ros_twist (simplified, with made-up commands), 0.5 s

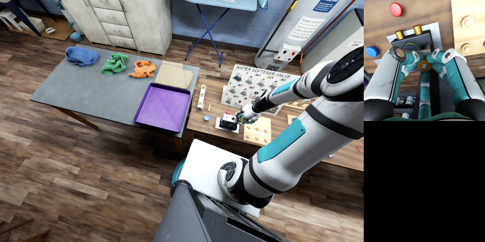R 452 -22 935, 0 10 -99, -89 -46 -5, 27, tips 0 -18 145, 17 -3 145, 15 14 147, -14 22 148, -14 -15 145. Base. Camera -3 208 1674, 37 15 -92, 38 -93 0

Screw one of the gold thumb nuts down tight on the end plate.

twist: {linear: {x: 0.001, y: -0.008, z: 0.037}, angular: {x: -0.01, y: -0.02, z: 0.13}}
gripper: {position: 0.039}
thumb: {thumb_x: 0.000, thumb_y: -0.021, thumb_z: 0.004}
index: {index_x: 0.023, index_y: -0.015, index_z: 0.004}
middle: {middle_x: 0.006, middle_y: 0.016, middle_z: 0.001}
ring: {ring_x: -0.003, ring_y: -0.002, ring_z: -0.002}
little: {little_x: -0.023, little_y: 0.010, little_z: 0.004}
cmd_vel: {linear: {x: 0.000, y: 0.000}, angular: {z: 0.000}}
